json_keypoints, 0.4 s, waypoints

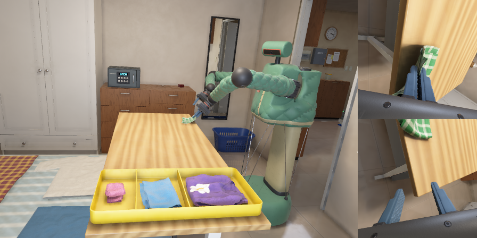R 636 -173 78, 61 30 -73, 77 0 64, 50. L 697 45 43, 66 1 -75, 75 -1 66, 3. Base. Camera 1117 1825 546, -16 -95 -28, -99 15 7
{"right": {"points": [563.0, -209.1, 166.2, 609.6, -173.4, 55.8, 663.4, -173.0, 101.0]}, "left": {"points": [617.6, 44.0, 132.9, 705.7, 44.7, 50.6, 688.2, 44.9, 35.2]}, "base": [0.0, 0.0, 0.000]}

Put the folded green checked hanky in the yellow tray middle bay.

{"right": {"points": [563.0, -208.8, 166.4, 609.6, -173.1, 56.0, 663.4, -172.8, 101.1]}, "left": {"points": [705.6, 44.5, 230.9, 745.3, 45.2, 117.0, 723.1, 45.3, 111.6]}, "base": [0.0, 0.1, 0.000]}
